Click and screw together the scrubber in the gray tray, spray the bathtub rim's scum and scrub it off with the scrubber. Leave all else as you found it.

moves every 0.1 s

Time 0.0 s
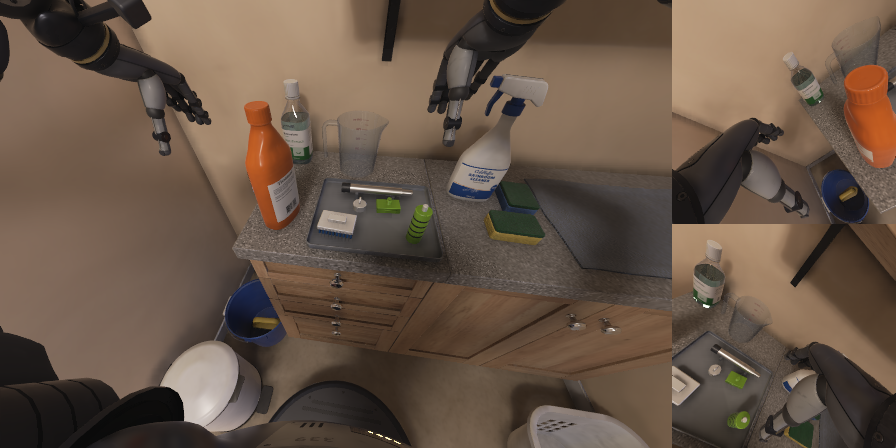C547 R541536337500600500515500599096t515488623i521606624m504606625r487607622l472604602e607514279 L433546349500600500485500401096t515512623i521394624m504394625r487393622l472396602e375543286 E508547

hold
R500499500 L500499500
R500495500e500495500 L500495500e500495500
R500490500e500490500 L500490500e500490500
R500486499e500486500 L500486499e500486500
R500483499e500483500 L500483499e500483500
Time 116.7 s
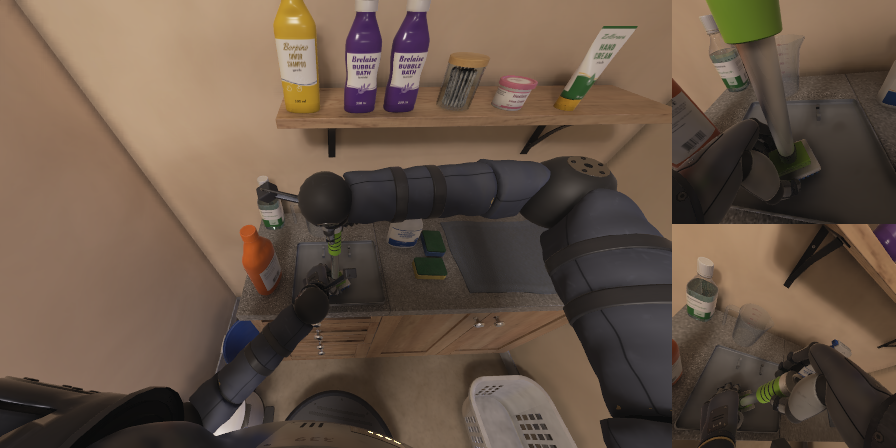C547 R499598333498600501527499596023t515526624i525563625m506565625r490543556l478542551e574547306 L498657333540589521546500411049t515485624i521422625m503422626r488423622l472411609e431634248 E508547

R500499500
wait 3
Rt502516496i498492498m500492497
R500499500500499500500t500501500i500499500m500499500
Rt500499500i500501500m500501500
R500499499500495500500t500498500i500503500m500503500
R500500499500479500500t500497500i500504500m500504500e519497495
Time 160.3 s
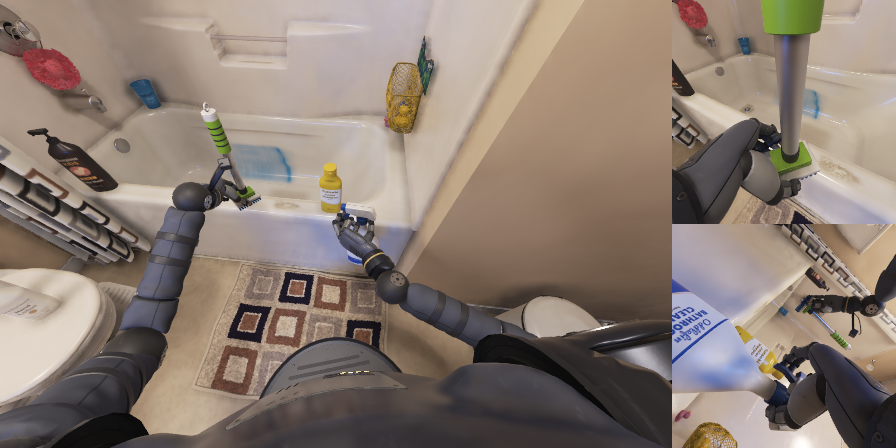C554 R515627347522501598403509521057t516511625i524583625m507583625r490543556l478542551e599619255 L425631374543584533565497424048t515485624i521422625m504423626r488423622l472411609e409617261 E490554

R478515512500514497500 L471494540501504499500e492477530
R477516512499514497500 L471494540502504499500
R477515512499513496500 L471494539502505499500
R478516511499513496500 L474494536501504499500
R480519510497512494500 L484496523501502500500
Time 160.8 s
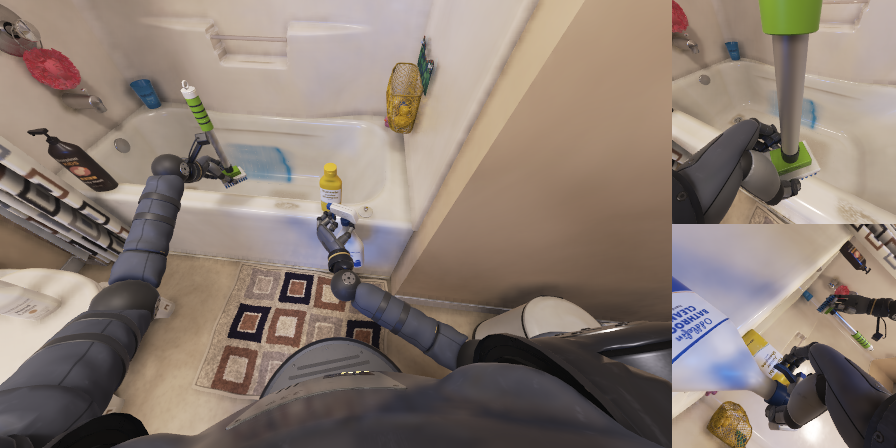C554 R504637353546500589412514545057t517511625i524583625m507583625r490543556l478542551e572630257 L411628395547583531558497419048t515485624i521422625m504423626r488423622l472411609e407603279 E490554

R484522508496510492500
R490524504494507490500
R496526501492504489500
R501526499491501488500
R502523499491500488500
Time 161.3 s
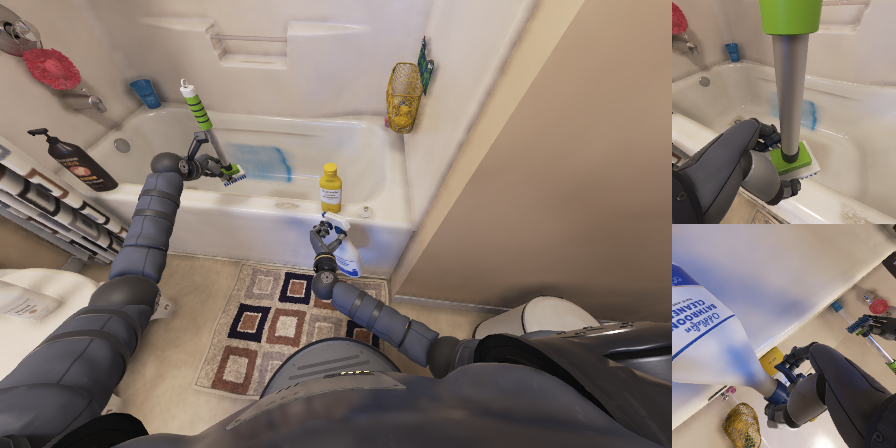C554 R501651355554500584421536550055t519513625i524583625m507583625r490543556l478542551e558631259 L411628395547583531558498419048t515485624i521422625m504423626r488423622l472411609e407601281 E490554

R501513499494500492500
hold
hold
hold
Rt491507499i501492500m501497499
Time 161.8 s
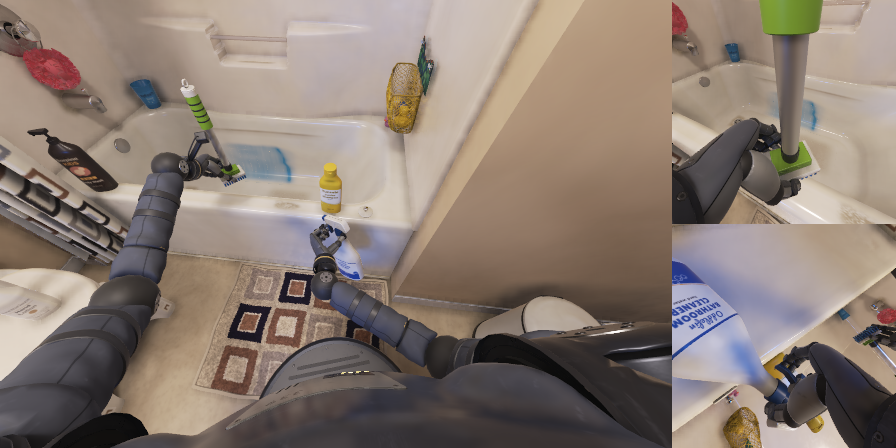C554 R501654355554501584423541549055t519514625i523583625m507583625r490543556l478542551e557631259 L411628395547583531558498419048t515485624i521422625m504423626r488423622l472411609e407601281 E490554

hold
R501499500 L500499500
hold
hold
R500498500 L500498500
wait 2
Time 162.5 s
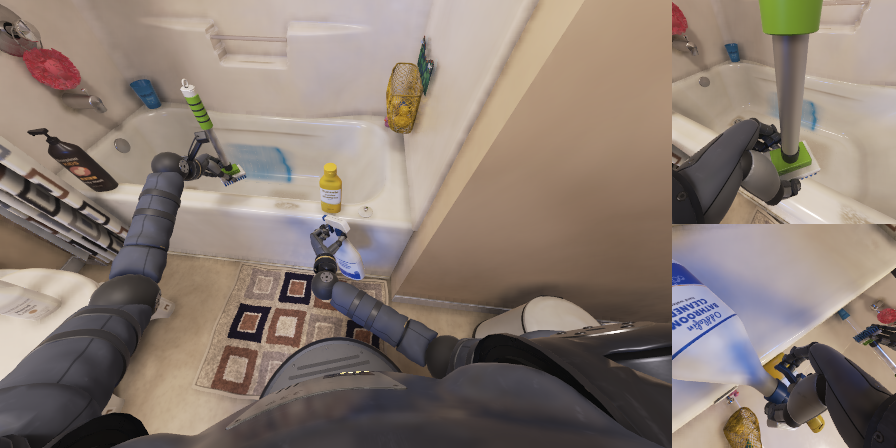C554 R501654355554501584423541549055t519514625i525583625m507583625r490543556l478542551e558631259 L411628396547583531558498419048t515485624i521422625m504423626r488423622l472411609e407601281 E490554

R499497500498505498500
R498497500498509498500
R498497500499506499500 Lt501464491m501511497
hold
hold
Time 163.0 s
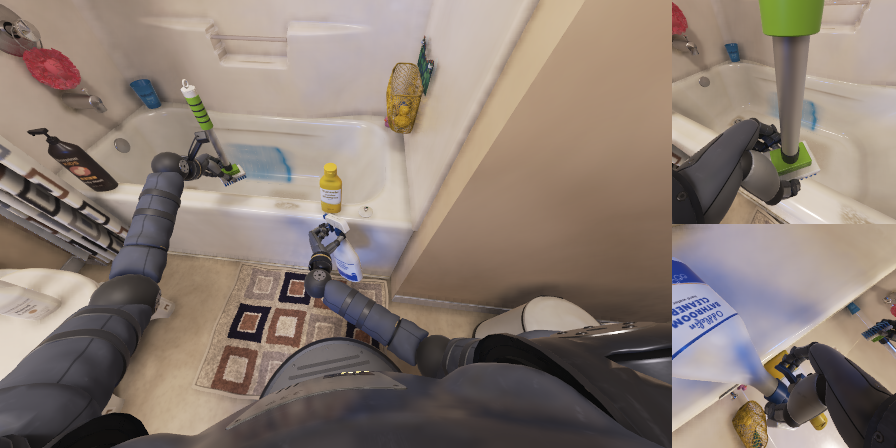C554 R501653355561501579427541555054t519514625i525583626m507583625r490543556l478542551e553631259 L411629396547583531558498419049t514486624i521422625m504423626r488423622l472411609e407601281 E490554

hold
hold
Rt490510498i499491499 Lt504464490
Rt490518496i499487499m500492499
Rt491524494i499484498m500489498
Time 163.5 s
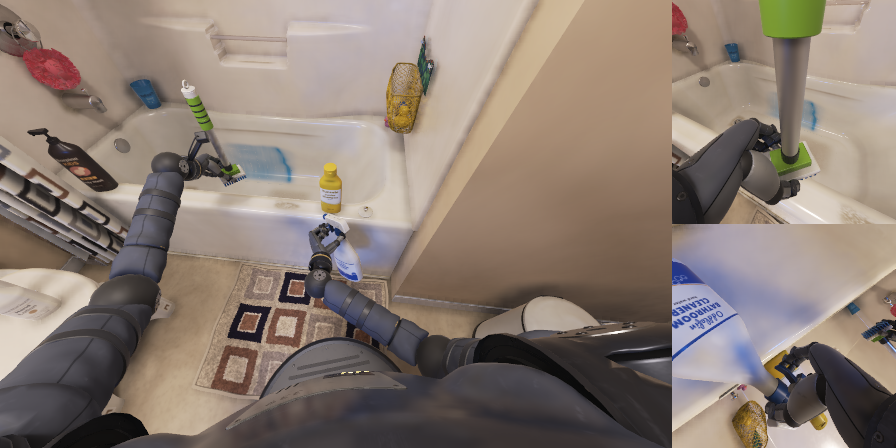C554 R501653355561501580427541555052t518515625i525582625m507583625r490543556l478542551e553631259 L411628396547583531558498419049t514486624i521422625m504423626r488423622l472411609e407601281 E490554

Rt492523495m500489498
Rt493526493i499483497m500484497
Rt493524494i498485498
R500497500500501500500 L503500499
R502489500503500502500 L521507497
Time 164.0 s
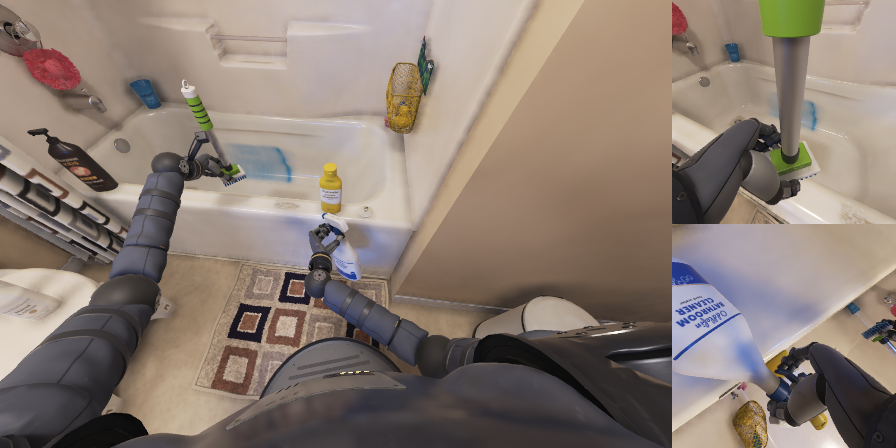C554 R501653355561501579427541555045t517518624i525577625m508581625r490543556l478542551e553631259 L411629396547583531558498419049t514486624i521422625m504423626r488423622l472411609e407601281 E490554

R503481499507499505500 L541515494
R504478499509499506500 L551519493
R504477500510500506500 L550518494499500500500
R503477500510500506500 L550519494
R503477499509500507500 L550519493e518511497
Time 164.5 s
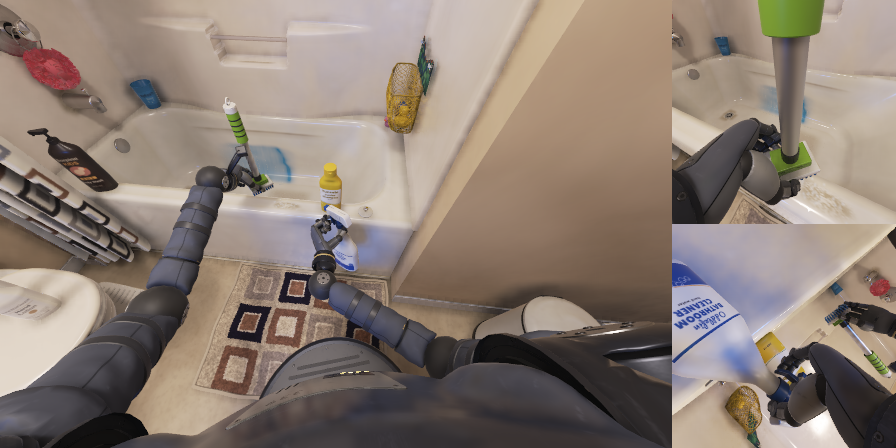C554 R503643355560494580423522560045t516518624i525576625m508581625r490543556l478542551e557632258 L436638393547583530558497419048t514486624i521422625m504423626r488423622l472411609e418610278 E490554

R504477499509500506500 L547524493t505464490r500504499e513508497
R504479500509500505500 L539528495e515507498
R502486500506500503500 L524531496
L508528498
L501517499
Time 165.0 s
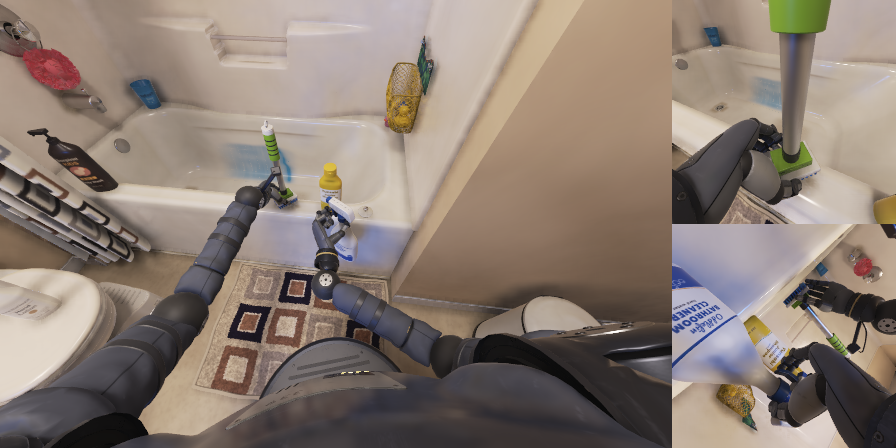C554 R504635355561490579422508562045t514518624i525576625m508581625r490543556l478542551e560631259 L452654390547583530558497419048t516486625i521422625m504423626r488423621l472411609e426614277 E490554

R500498499500500500500
Rt497525494i498488498m499486497
R500498500 Lt502464490
hold
hold
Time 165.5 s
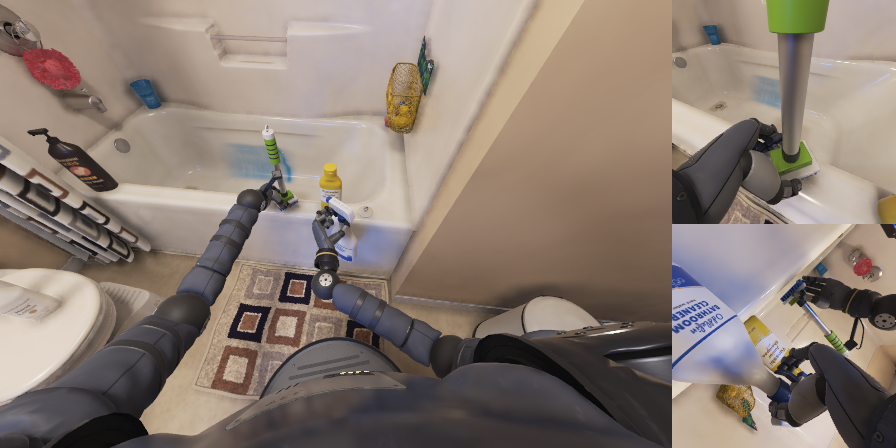C554 R504635355561490579422508562045t514518624i525576625m508581625r490543556l478542551e560631259 L452655390547583530558497419048t516486624i521422625m504423626r488423621l472411609e426614276 E490554

R500498499501500500500 L499499500500500501500
Rt498525494 L499501500
L499502500
L500503500
L500504500
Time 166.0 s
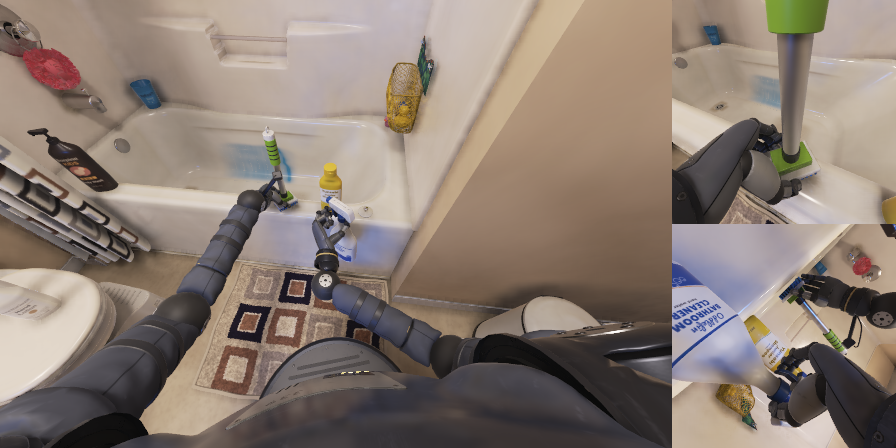C554 R504635355561489578422507562045t515518624i525576625m508581625r490543556l478542551e560631259 L452657391546584530558497419048t516486624i521422625m504423626r488423621l472411609e426614277 E490554

L500504500t501464490
L500504499
L500504499
Rt499525493 L500504499
L501505499
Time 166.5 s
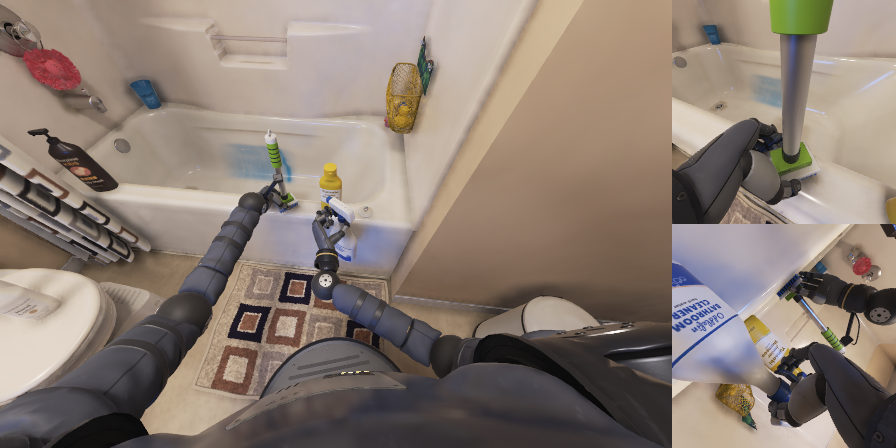C554 R504635355561489578422507562046t515518624i525576625m508581625r490543556l478542551e560631259 L452659391546584530558498419048t515486624i521422625m504423626r488424621l472411609e427614277 E490554

L500499500500500500500
hold
hold
hold
hold
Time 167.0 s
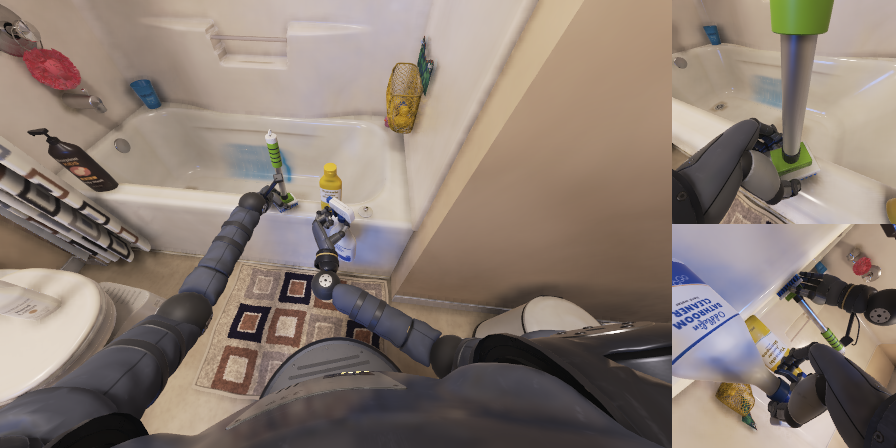C554 R504635355561489578422507562046t516518624i525576625m508580625r490543556l478542551e560631259 L452659391546584530558498419048t515486624i521422625m504423626r488423621l472411609e427614277 E490554

hold
hold
L485500503
L463501507
L452502507
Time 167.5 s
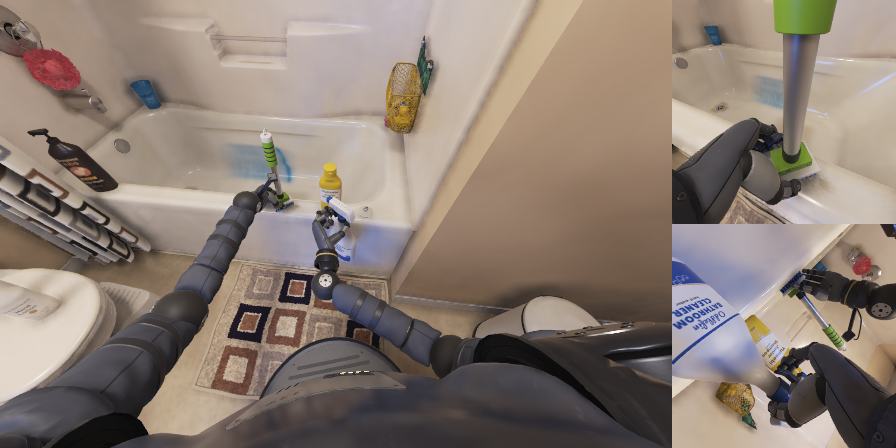C554 R504635355561489578422507562046t516518624i525576625m508580625r490543556l478542551e560631259 L445659393546584530558498419048t515486624i521422625m504423626r488424621l472411609e424612278 E490554

L455502504
L469503500
L482503497
L499503494
L515503493
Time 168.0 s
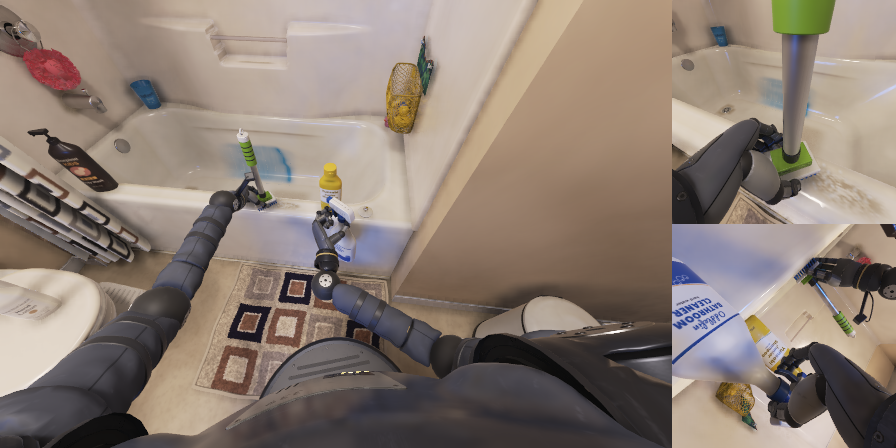C554 R504635355561489578422507562046t516518624i525576625m508580625r490543556l478542551e560631259 L431659393545584531558498419048t515486624i521422625m504423626r488423621l472411609e418610278 E490554

L532504492r500502500
L545504491
L553504492
L557503493
L554503494
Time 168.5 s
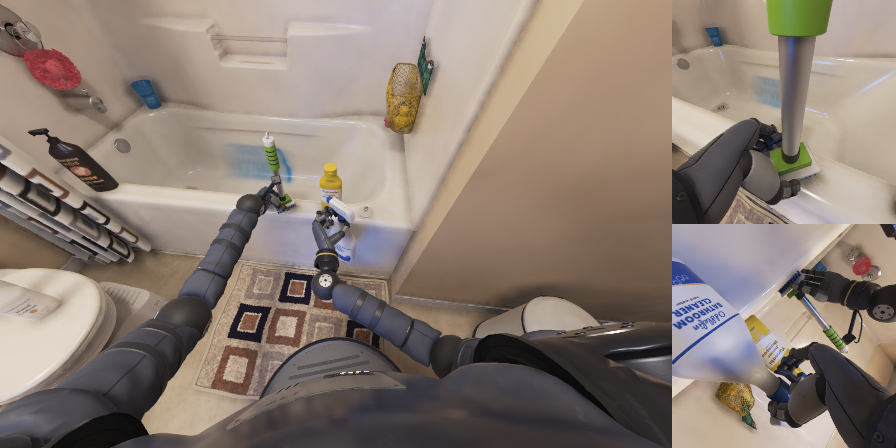C554 R504635355561489578422507562046t516518624i525576625m508580625r490543556l478542551e560631259 L453659390545584531558499419048t514486624i521422625m504423626r489422621l472411609e428615275 E490554

L547503496
L534503498
Rt499525494i498487497m499486497 L520503501
L503503503t504464490
L487503504
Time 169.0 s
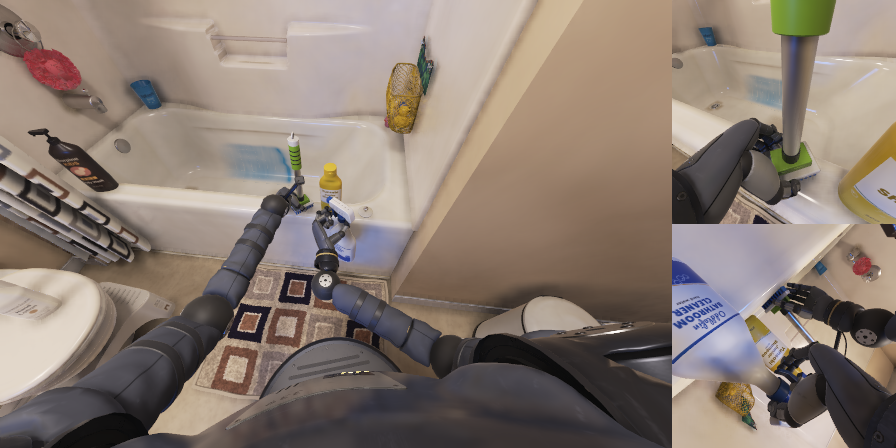C554 R504635355561489578422507562046t516518624i525576625m508580625r490543556l478542551e560631259 L466659390545584531558499419048t515486624i521422625m504423626r489423621l472411609e437616277 E490554

L470503506
L457504506
L449504506
L445504505
L448504503
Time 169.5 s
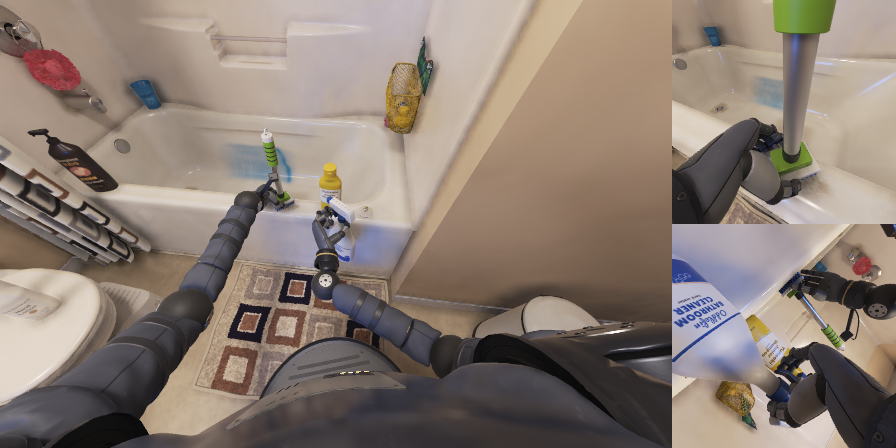C554 R504635355561489578422507562046t517518624i525576625m508580625r490543556l478542551e560631259 L445659394546583531558499419048t516486624i521422625m504423626r490424621l472411609e426612279 E490554

L455504500
L468504498
L481504496
L499504494
L515504493r498501501
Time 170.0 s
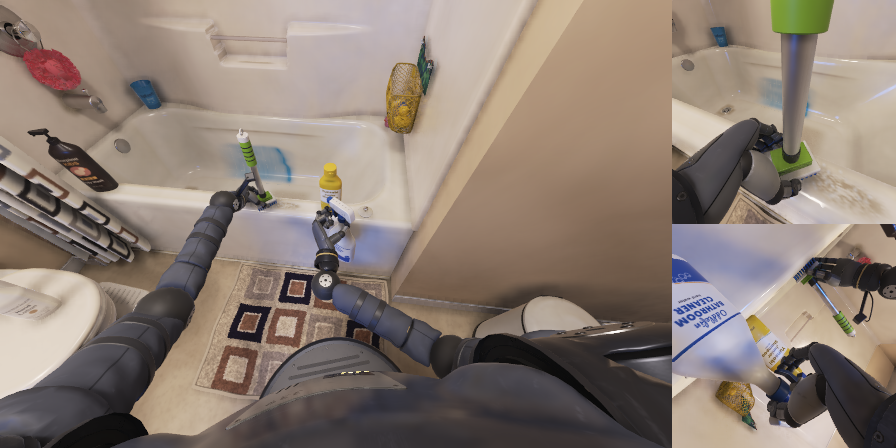C554 R504635355561489578422507562046t517518624i525576625m508580625r490543556l478542551e560631259 L431659393545584531558499419048t516486624i521422625m504423626r490422621l472411609e419610278 E490554

L532504492
L545504491
L553505491
L557505492
L554504494
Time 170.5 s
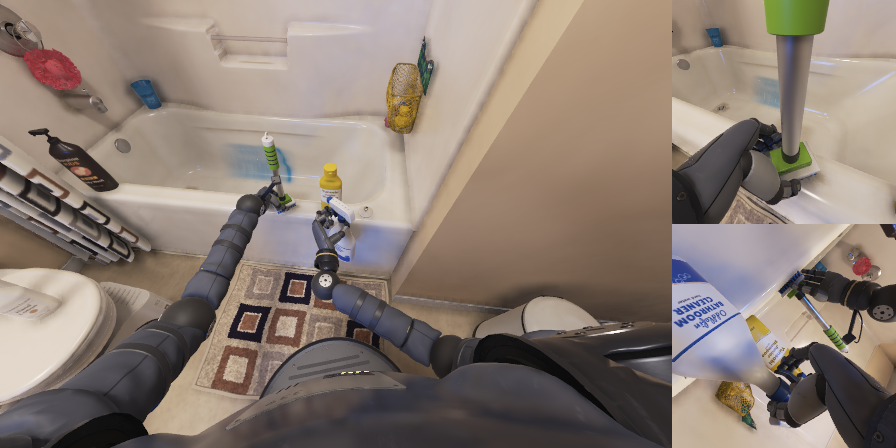C554 R504635355561489578422507562046t517518624i525576625m508580625r490543556l478542551e560631259 L453659390545584531558499419048t515486624i521422625m504423626r489422621l472411609e430616275 E490554

L547504496
L534504498
L521504500
L504504502
L488504504
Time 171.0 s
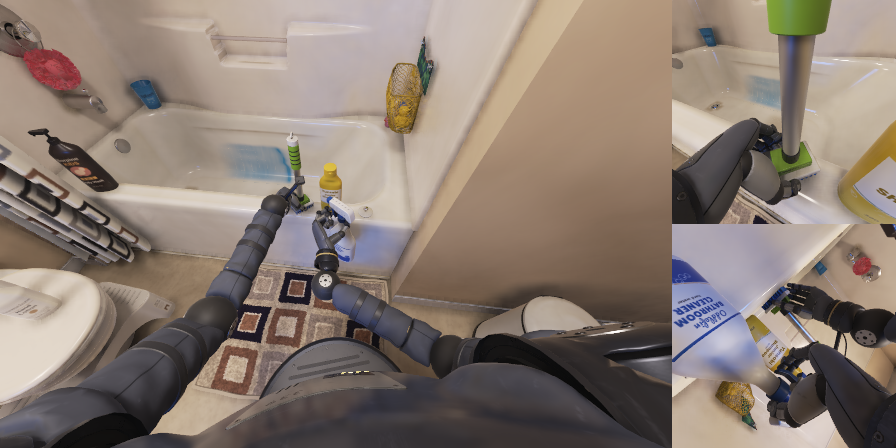C554 R504635355561489578422507562045t517518624i525576625m508580625r490543556l478542551e560631259 L467659390545584531558499419048t515486624i521422625m504423626r489423621l472411609e439616276 E490554

L470504506
L456504506
L448504505
L445504504
L449504503
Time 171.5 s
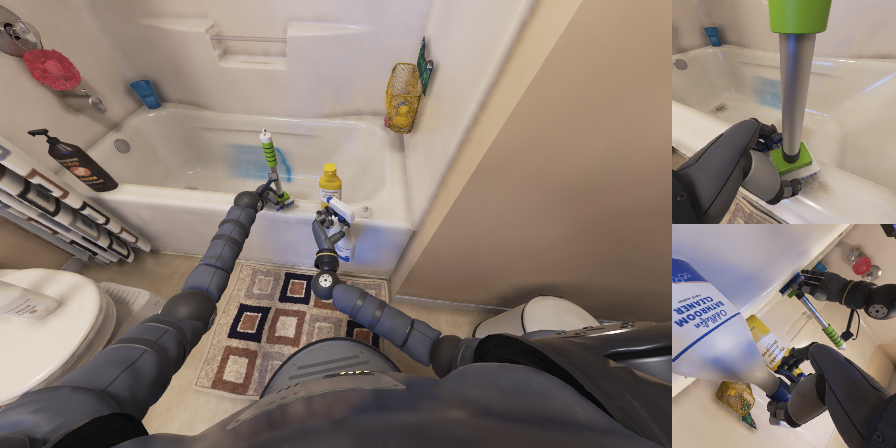C554 R504635355561489578422507562045t517518624i525576625m508580625r490543556l478542551e560631259 L445659393545584531558499419048t516486624i521422625m504423626r489424621l472411609e427613278 E490554

L455504501
L467504499
L481504496
L499504494
L515504493
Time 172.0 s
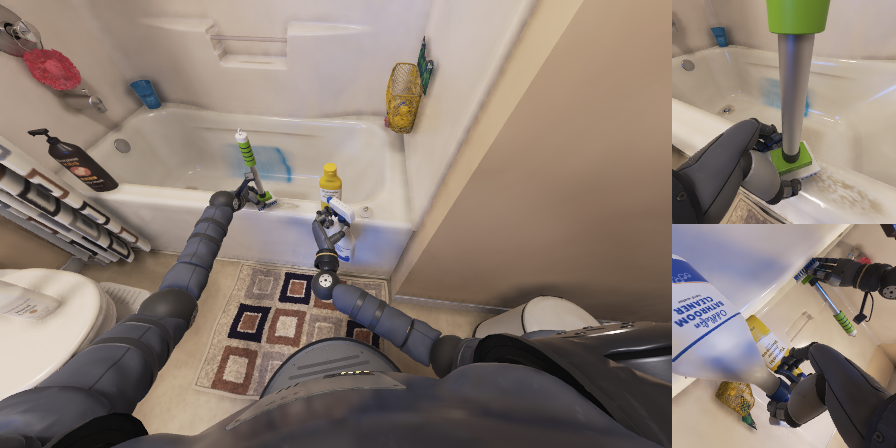C554 R504635355561489578422507562045t517518624i525576625m508580625r490543556l478542551e560631259 L431659393545584531558499419048t516486624i521422625m504423626r489422621l472411609e421611278 E490554

L533504491
L546504491
L553504492
Rt497526494 L557504493
L554504494
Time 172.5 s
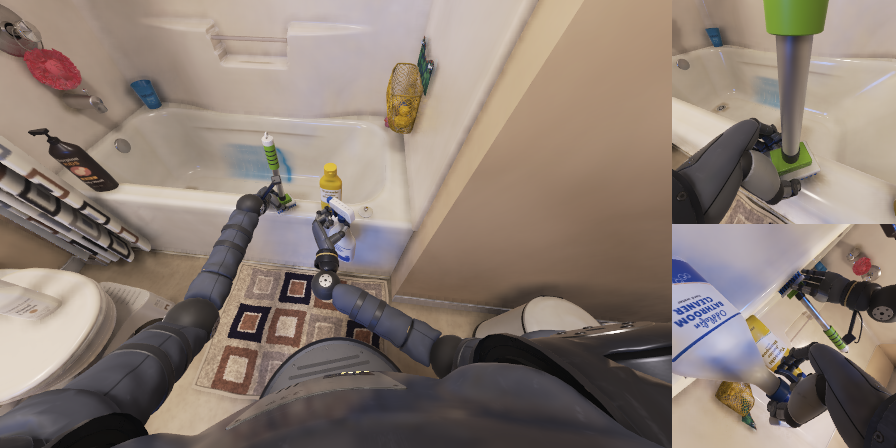C554 R504635355561489578422507562046t517518624i525576625m508580625r490543556l478542551e560631259 L453659390545584531558499419048t515486624i521422625m504423626r488422621l472411609e432616275 E490554

L547504496
L534504498
L520504500
L503504502
L488504504
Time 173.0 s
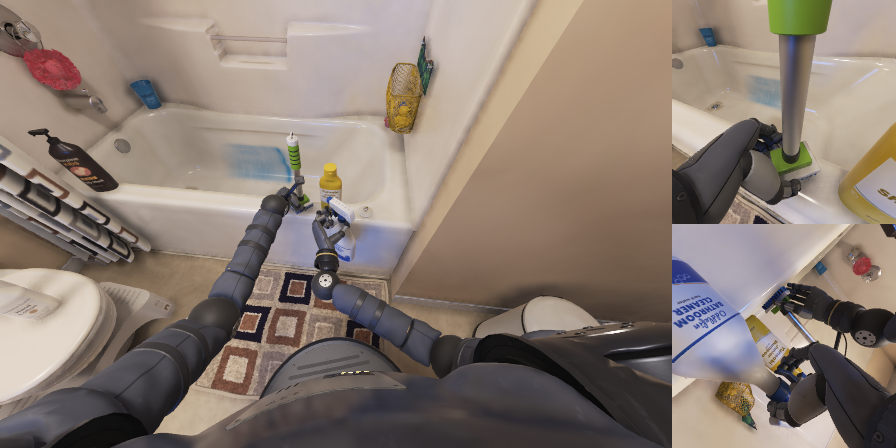C554 R504635355561489578422507562046t517518624i525576625m508580625r490543556l478542551e560631259 L466659390545584531558499419048t516486624i521422625m504423626r488424621l472411609e440617276 E490554

L470504503
L457504501
L464504500
L483504499
hold
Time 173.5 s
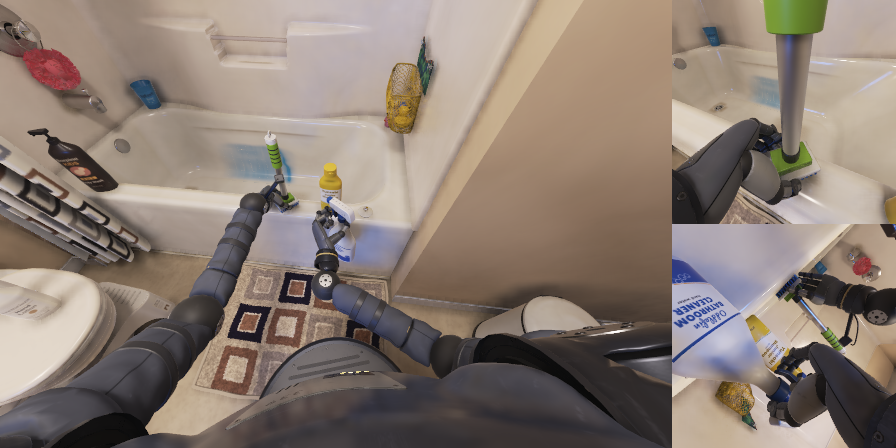C554 R504635355561489578422507562046t517518624i525576625m508580625r490543556l478542551e560631259 L452659391546583531558499419048t516486624i521422625m504423626r489424621l472411609e432616276 E490554

L499504498
R500498500 L499503498
R500490500499496500500 L499487497e493499499
R501479500499491501500 L500465496e480495501
R502472499499488502500 L502455485500502500500e472498493
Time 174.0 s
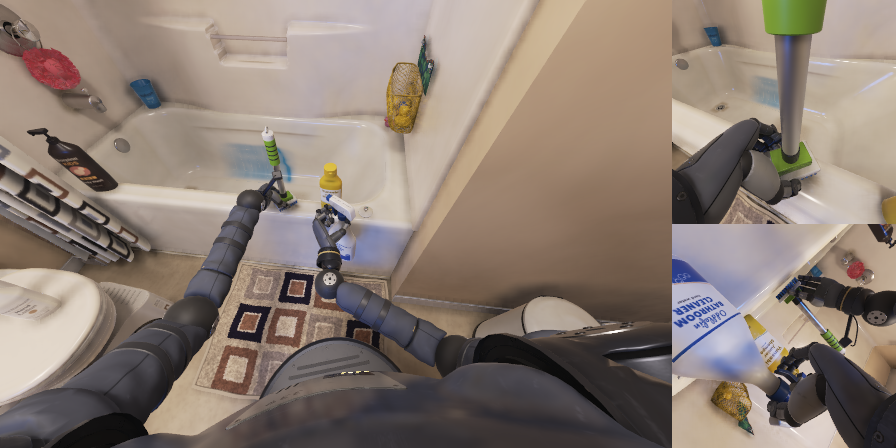C554 R504631355556490582418507557046t517518624i525576625m508580625r490543556l478542551e564631259 L452653390545584530558498419048t516486624i521422625m504423626r488423622l472411609e428615275 E490554

R503470498498487502500 L501463467499504501500
R502471498498486502500 L500478454499506502500
R502471499499486502500 L500487448499507502500
R502470499499487502500 L500493445499507502500
R502470500498487502500 L500494445499506502500e476509459
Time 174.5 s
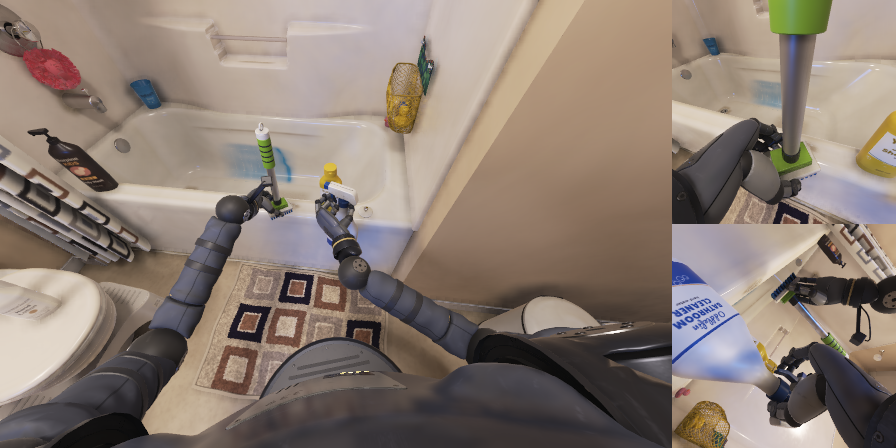C554 R504616355534495594406505534046t516517624i525576625m508580625r490543556l478542551e578627262 L451641367545586525550499414048t516486624i521422625m504423626r488423622l472411609e415621259 E490554

R502470500498487502500 L499494445499506502500e475505459
R503471499499487502500 L499494445499507501500e476502459
R503471499499487502500 L499494446499507502500e478499459
R503471500498487502500 L500494446499507502500e478496459
R502470500498487502500 L500494445499507502500e478493458
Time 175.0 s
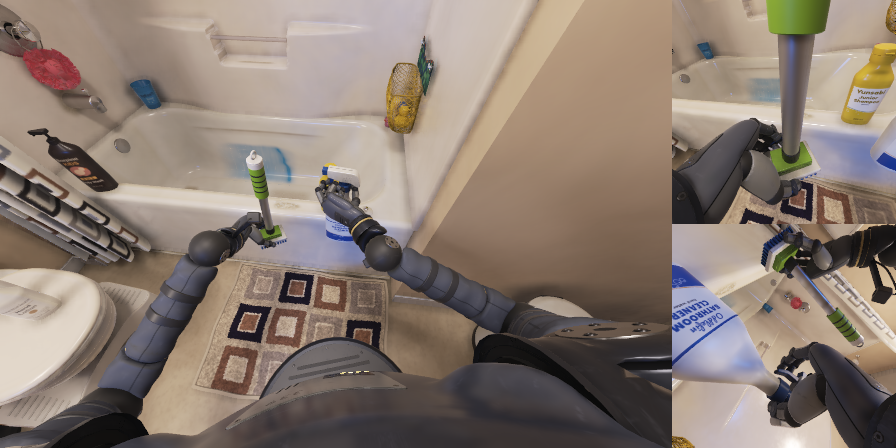C554 R504602355510499599401502510046t516517624i525576625m508580625r490543556l478542551e594617273 L451639337544588518540499408048t516486624i521422625m504423626r488423622l472411609e403621237 E490554

R502471500499487501500 L499494446499506502500e478490458
R502479499499491501500 L499495461499504501500
L500497483500502500500
R500498500 L500500497500501500500
hold
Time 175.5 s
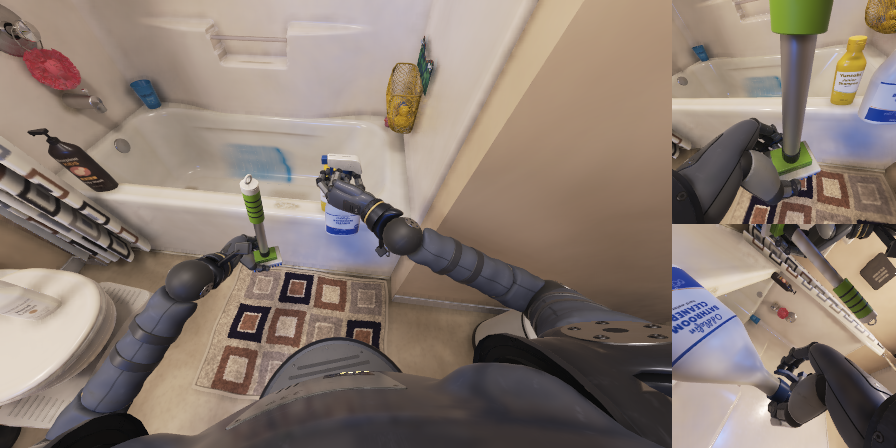C554 R504594355497501600400500497046t515517624i525576625m508580625r490543556l478542551e602608279 L451637321543589515534499406048t516486624i521422625m504423626r488423622l472411609e397618225 E490554

hold
hold
L500501523500502500500
L500504546499504501500
L501505556499504502500
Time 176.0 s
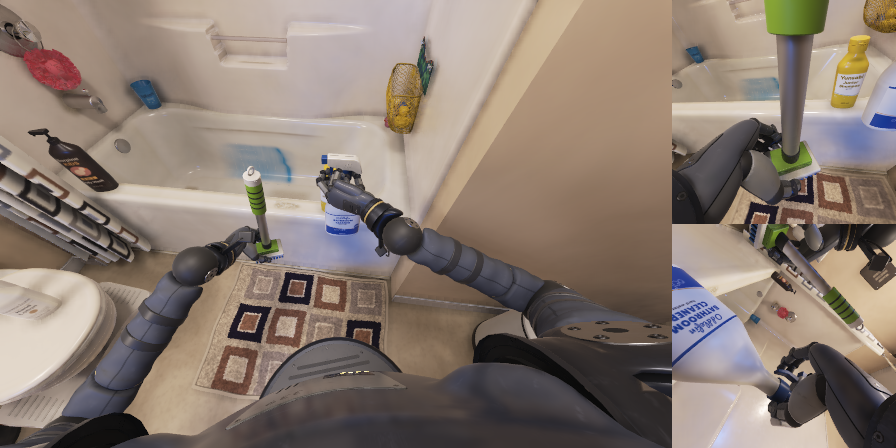C554 R504594355497500600400500497046t515517624i525576625m508580625r490543556l478542551e602608280 L451639331543589513531498405048t515486624i521422625m504423626r488423622l472411609e398619234 E490554

L501504556500504502500
L501503555500504502500
L500504555500504502500
Rt500526493i497487498 L501505556500504502500
L501505556500504502500
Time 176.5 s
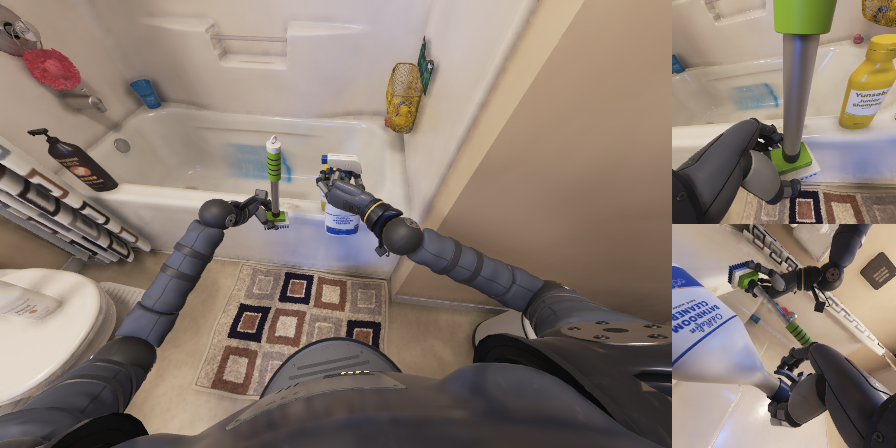C554 R504594355497500600400500497046t515517624i525576625m508580625r490543556l478542551e602608279 L451642361540591508524498403048t515486624i521422625m504423626r488423622l472411609e406616260 E490554

L501504555500504502500
L501505554500504502500
L501510552500504502500
L501516546500503502500
L500524528501502501500
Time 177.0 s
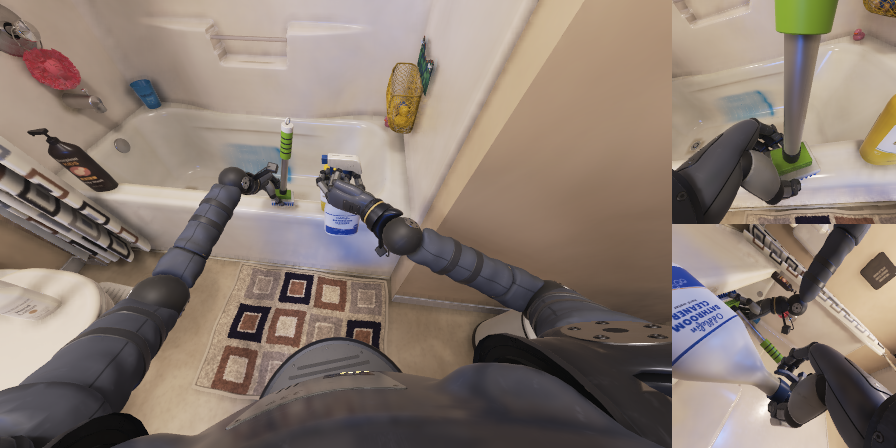C554 R504594355497500600400500497046t516517624i525576625m508580625r490543556l478542551e602608279 L452647389538593503516497401048t515486624i521422625m504423626r488423622l472411609e419604284 E490554

L500527510
L499519500
L500506499
hold
hold
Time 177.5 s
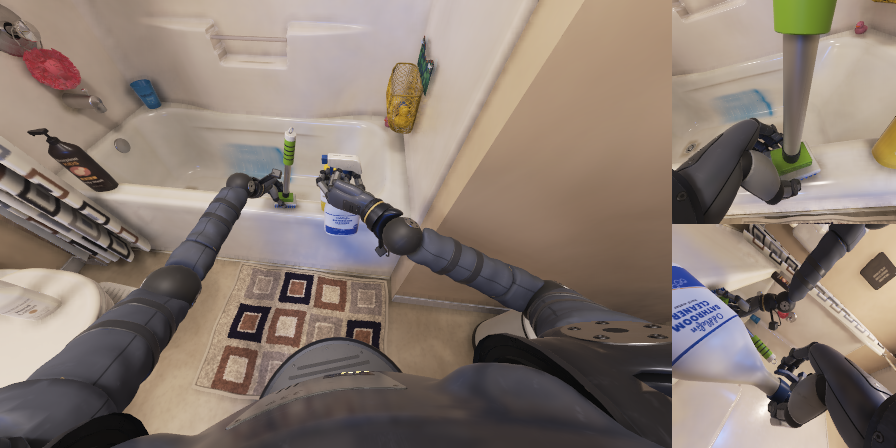C554 R504594355497500600400500497046t516517624i525576625m508580625r490543556l478542551e602608279 L452655391537593504515498401048t515486624i521422625m504423626r488423622l472411609e423603286 E490554

hold
L500501500
L500503500
L500503500
L500503499
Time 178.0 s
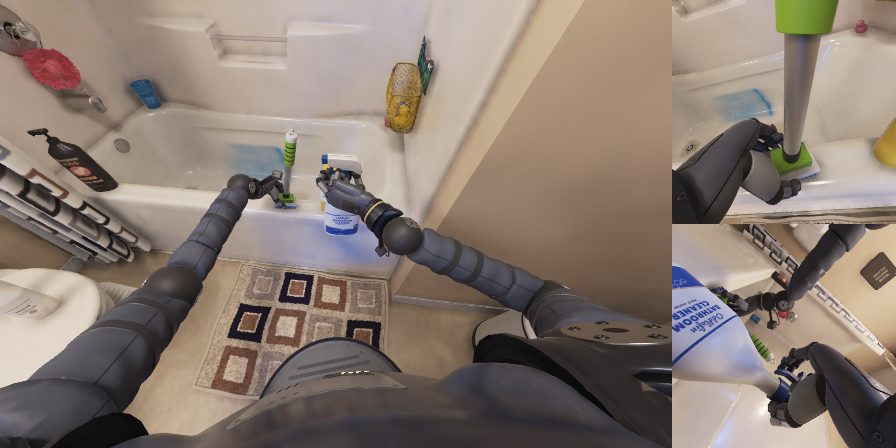C554 R504594355497500600400500497046t516517624i525576625m508580625r490543556l478542551e602608279 L452656391537593504515498401048t515486624i521422625m504423626r488423622l472411609e424603287 E490554

L500503499
L500503499
L500503500
L500504500
L500505500
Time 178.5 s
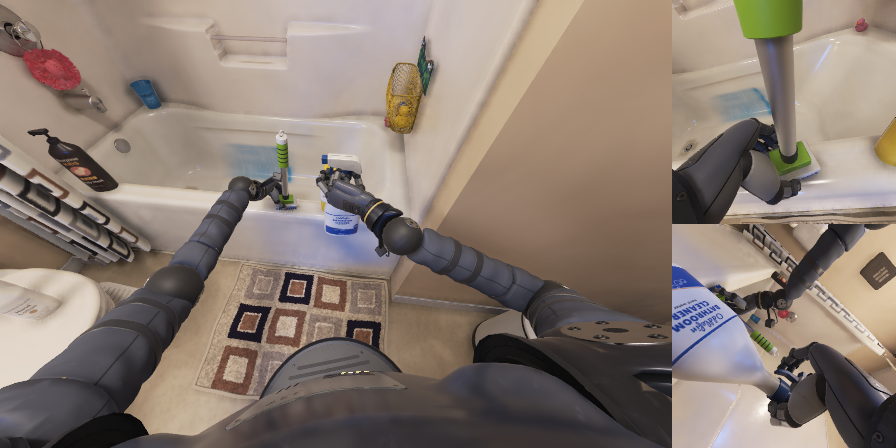C554 R504594355497500600400500497046t516517624i525576625m508580625r490543556l478542551e602608280 L452658392538593504515498401048t515486624i521422625m504423626r487422622l472411609e424603287 E490554

L500505499
hold
hold
hold
L489502502500500502500
